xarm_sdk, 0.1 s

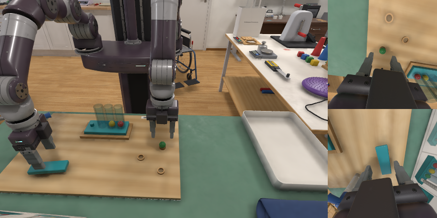R 579 -162 916, -1 0 -100, 99 14 -1, 65. L 470 186 923, -1 0 -100, 1 -100 0, 51. Base. Camera 932 214 1355, -81 -4 -58, -5 100 0
right.set_servo_cartesian([578.7, -161.6, 916.4, -179.3, -0.3, 98.0])
right.set_gripper_position(586)
left.set_servo_cartesian([470.1, 186.3, 922.7, 179.9, 0.7, 0.4])
left.set_gripper_position(459)
base.move(0.0, 0.0, 0.0)

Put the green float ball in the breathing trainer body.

right.set_servo_cartesian([578.9, -161.4, 916.3, -179.3, -0.3, 98.0])
left.set_servo_cartesian([469.6, 186.6, 915.8, 180.0, 0.7, 0.4])
base.move(0.1, 0.0, 0.0)
